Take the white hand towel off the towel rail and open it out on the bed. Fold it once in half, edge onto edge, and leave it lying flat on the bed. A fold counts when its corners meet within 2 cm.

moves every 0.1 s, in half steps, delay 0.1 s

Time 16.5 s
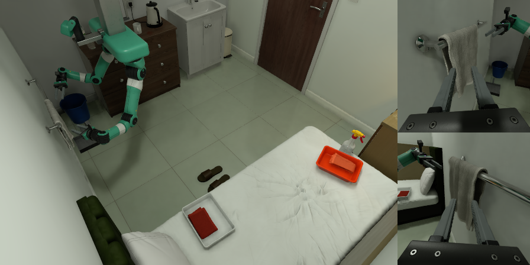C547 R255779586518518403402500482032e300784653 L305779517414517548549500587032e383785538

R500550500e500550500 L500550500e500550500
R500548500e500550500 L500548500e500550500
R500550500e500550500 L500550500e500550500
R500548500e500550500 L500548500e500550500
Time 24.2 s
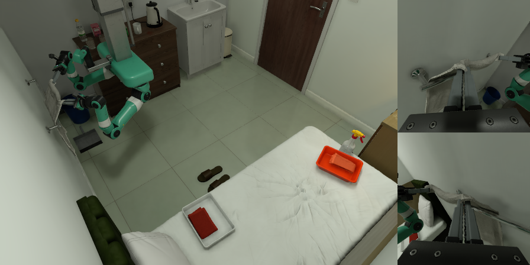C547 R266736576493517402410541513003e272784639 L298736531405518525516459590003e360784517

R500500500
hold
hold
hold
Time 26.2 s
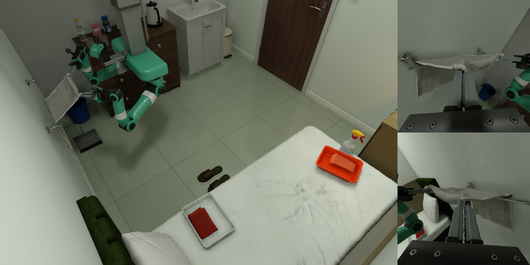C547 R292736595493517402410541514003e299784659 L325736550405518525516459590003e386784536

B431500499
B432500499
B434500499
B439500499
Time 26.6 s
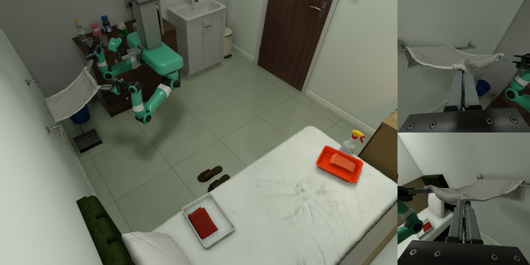C547 R316736612492517402410541514003e323784675 L348736567405518525516459590003e409784552

B446500499
B454500499
B463500499
B474500500
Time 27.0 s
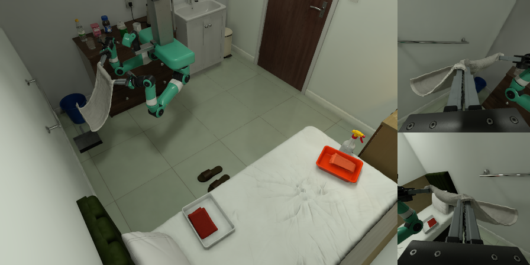C547 R332736624492517402410541514003e339784687 L364736579405518526516459590003e426784564

B486500500
B496501501
B501503505
B502505512
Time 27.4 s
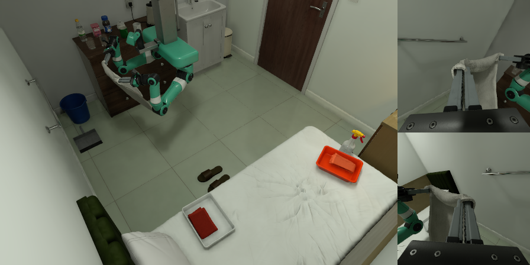C547 R335736626492517402410541514003e342784689 L367736580405518525516459590003e429784566

B502509520
B503513527
B504516534
B504519540
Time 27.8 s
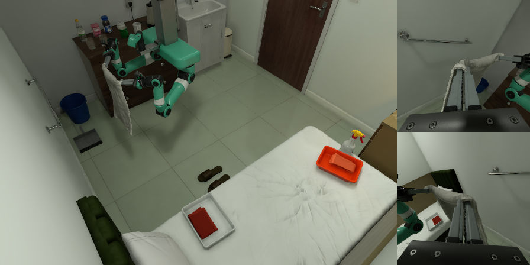C547 R340736613500517401409541507003e342784676 L376736570403518518509459591003e438784560

B505522547
B505525553
B506528558
B506530563
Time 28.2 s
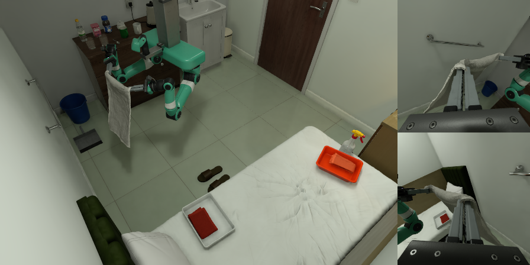C547 R354736589514517403409541494003e346784652 L395736552402518504496459591003e459784552

B507532568
B507534573
B507536577
B507538580
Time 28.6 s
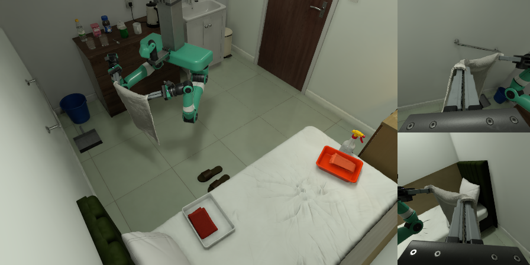C547 R378736560534517408412541475003e358784620 L426736532403518483477459588003e488784545

B508540583
B508541585
B508541587
B508541588
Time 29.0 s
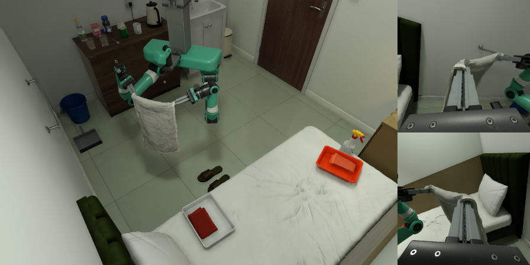C547 R413736532556517419421541454003e379784586 L467736517410518460456459580003e524784545

B508542588
B507542588
B507542587
B508541586
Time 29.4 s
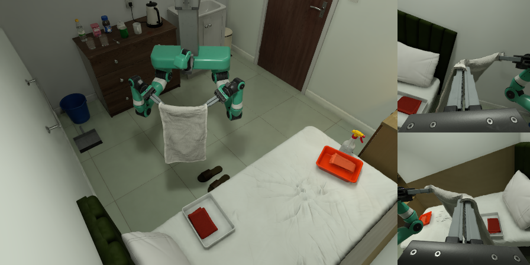C547 R457736514575517436435541436003e410784557 L512736513423518438437459566003e560784554

B508540584
B508538582
B507537579
B507535575
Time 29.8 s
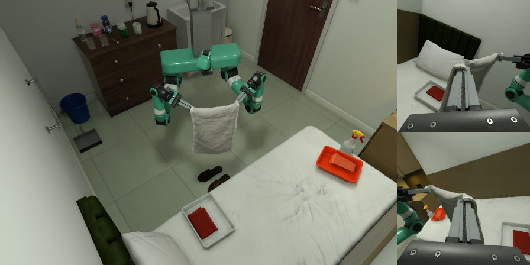C547 R500736507588517455452541422003e444784538 L554736519440518422424459549003e591784571

B507534571
B507532566
B506529561
B505526556
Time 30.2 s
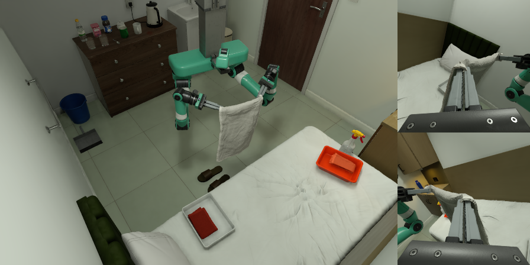C547 R536736510595517473468541415003e475784529 L587736532456518412415459534003e613784590

B505523550
B505521544
B505518538
B504515531
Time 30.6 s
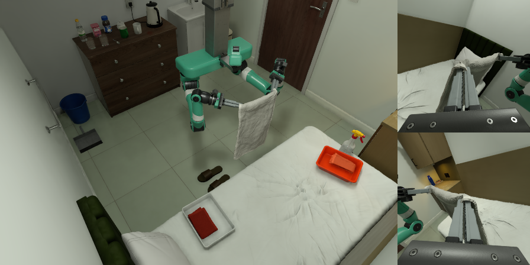C547 R559736515598517486480541411003e497784526 L607736544468518407412459522003e625784605

B503511524
B502508517
B501504510
hold
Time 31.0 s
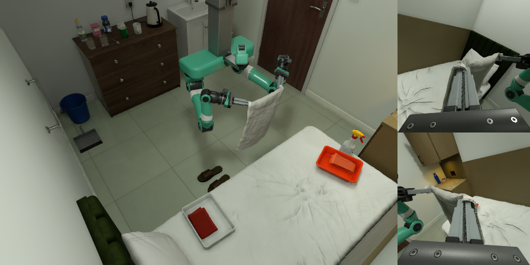C547 R569736518598517491485541410003e505784526 L615736550474518405411459517003e629784612

hold
hold
hold
hold
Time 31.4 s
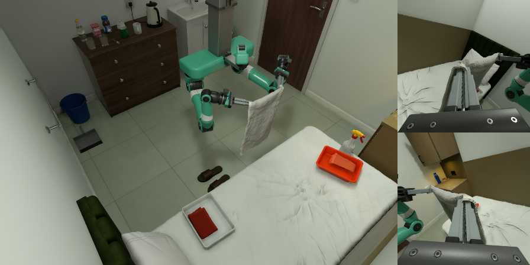C547 R568736518598517491485541410003e505784526 L614736550474518405411459517003e629784612

hold
hold
hold
hold
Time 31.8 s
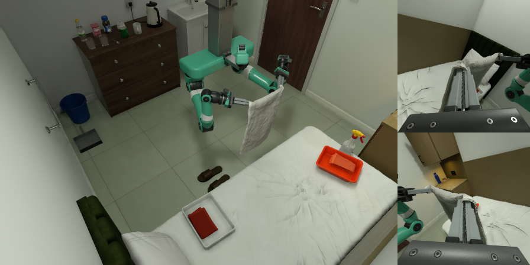C547 R568736518598517491485541410003e505784526 L614736550474518405411459517003e629784612

hold
hold
hold
hold
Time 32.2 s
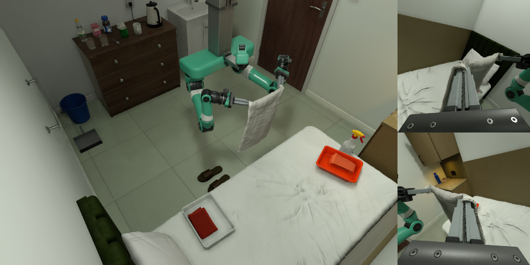C547 R568736518598517491485541410003e505784526 L614736550474518405411459517003e629784612

hold
hold
hold
hold
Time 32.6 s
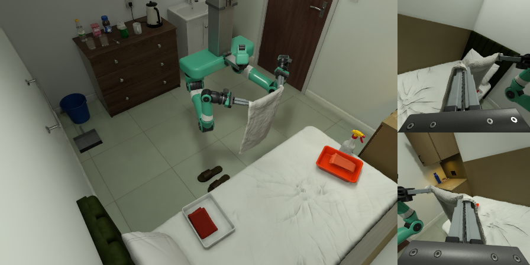C547 R568736518598517491485541410003e505784526 L614736550474518405411459517003e629784612

B503500500
B510500500
B519500500
B529499501
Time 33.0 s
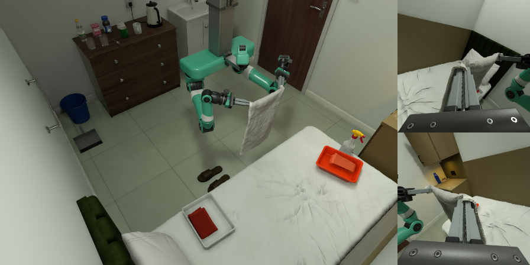C547 R570736516598517491485542410003e508784523 L616736547474518405411459517003e631784609

B538499501
B546499501
B553500501
B559500502
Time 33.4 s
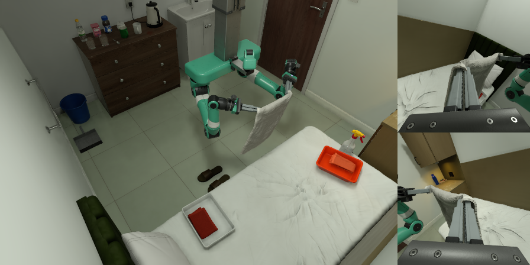C547 R581736501598517492485541410003e518784508 L627736532474518405411459517003e642784594

B564500502
B568499502
B571499501
B572499502
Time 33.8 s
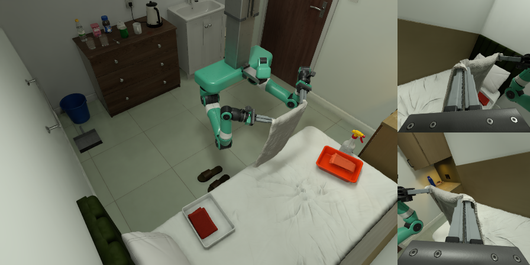C547 R595736481598517492486541410003e530784491 L641736513474518405410459516003e653784577

B572499502
B571499502
B570499501
B566500502
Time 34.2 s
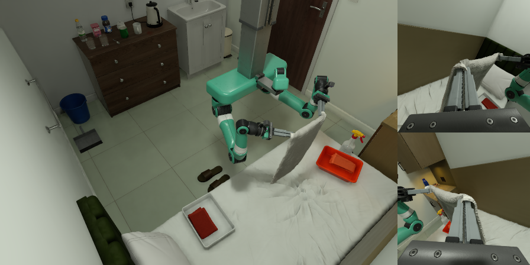C547 R615736453598517493486541410003e552784460 L660736485475518405410459516003e675784547

B561500502
B555500501
B549499501
B542499501
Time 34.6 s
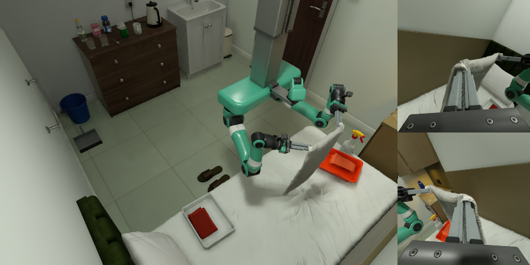C547 R629736434598517493487541410003e566784440 L675736466475518405410459516003e688784528

B533499501
B524500501
B514500500
hold
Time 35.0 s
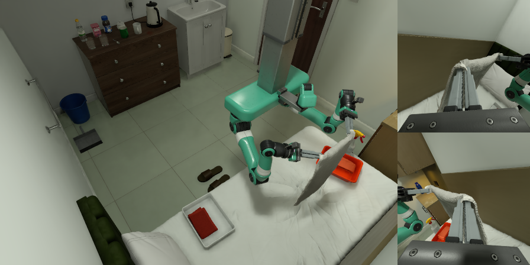C547 R636736425598517493487541410003e573784431 L681736457475518405410459515003e695784519

hold
hold
hold
hold
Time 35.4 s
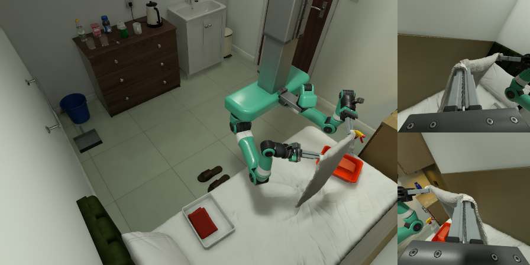C547 R635736425598517493487541410003e572784431 L681736457475518405410459515003e695784519

hold
hold
hold
hold
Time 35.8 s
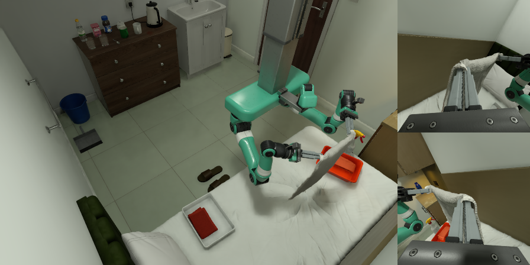C547 R636736425598517493487541410003e572784431 L681736457475518405410459515003e695784519

hold
hold
hold
hold
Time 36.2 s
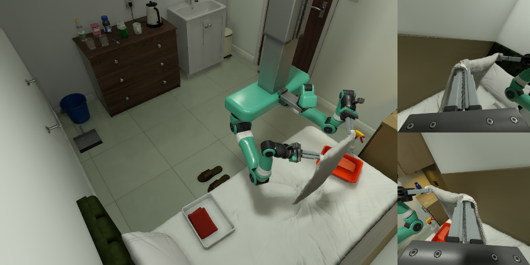C547 R636736425598517493487541410003e572784431 L681736457475518405410459515003e695784519

R520508473515502501500 L520508473506496513500
R540516444528506500500 L539516446509492527500
R555524424539510499500 L555524424512490536500
R557526421540512500500 L557526421513488539500
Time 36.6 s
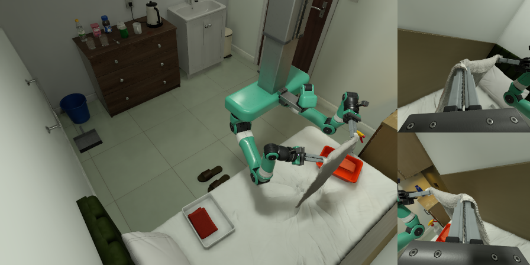C547 R640738419598518494485550415003e574785432 L685738452476519405414450512003e694784518

R556530423543512499500 L556530423513486541500
R554532424543512499500 L555532426513486541500
R553534426543514499500 L554534428511486540500
R553534426543516499500 L554534428511484540500
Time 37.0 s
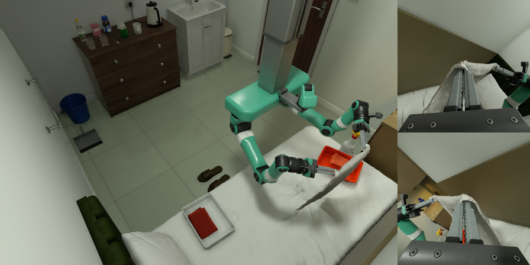C547 R650743406598520492480570431003e579785433 L695743438477520405429430502003e691785514

R553536426544518497500 L555536426510482542500
R554538422544520495500 L555538424511480545500
R556540418547522494500 L557540421510478548500
R557544419549524495500 L557542419510476548500
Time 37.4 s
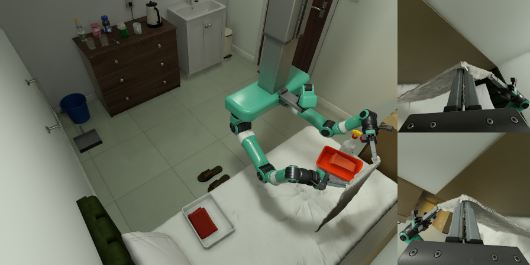C547 R661750391597521488476588458003e583782434 L705750423481521404453412490003e689782510

R554546422549524495500 L558546423510476548500
R547550430549524495500 L551550431511476547500
R538556444544520495500 L541556447511480545500
R525560460542518496500 L528560464511482540500
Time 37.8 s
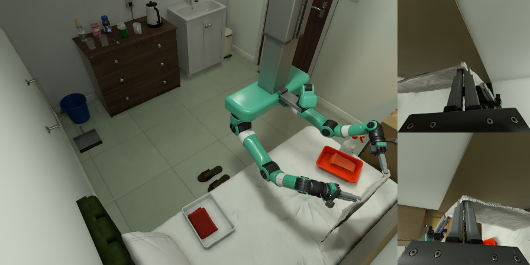C547 R670759379596523482475596489003e587778435 L714759411488523403482404480003e687778507

R511570483539512497500 L512570485510488538500
R497578503537508499500 L499580504509492533500
R484592520533504497500 L488590521510496531500
R476600532530502498500 L479598533511498529500
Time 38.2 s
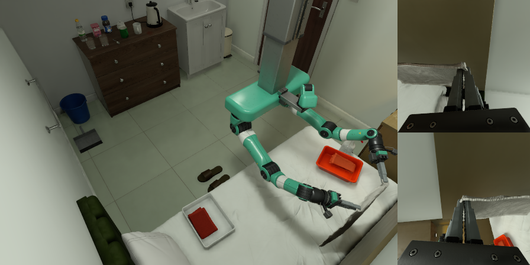C547 R670772378595526482476596512003e586784436 L715772410488526404504404474003e686784508

R470606540527500501500 L472604541509500527500
R466604545525496503500 L468606548509502522500
R462602552518494504500 L461602554509506516500
R457598559513490505500 L459598560509510510500
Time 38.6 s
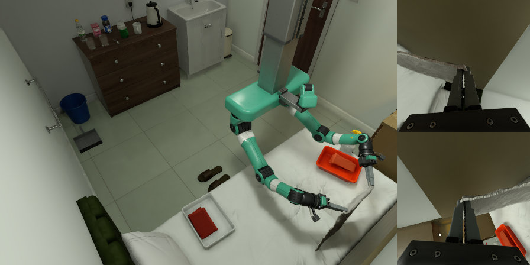C547 R665789384595528486476594525003e583796440 L710789417484528405516406469003e683796513

R451596569508488507500 L451596569509512505500
R446596578505486508500 L446596578509514503500
R439596586503484510500 L439596586511516500500
R435596591503482510500 L435596591511518500500
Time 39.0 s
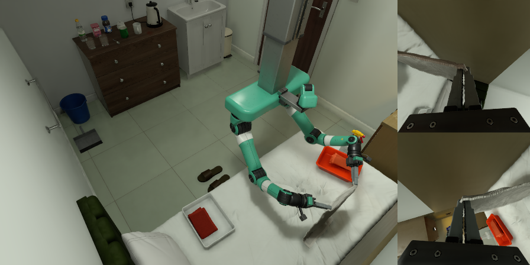C547 R655808399594533495469591527003e575814451 L700808431476533409517409462003e676814524

R434596593501482509500 L434594593510518497500
R435594591500482511500 L434594593510518497500
R437594592498482510500 L435594591510518495500
R437592590498484512500 L435594589509518493500
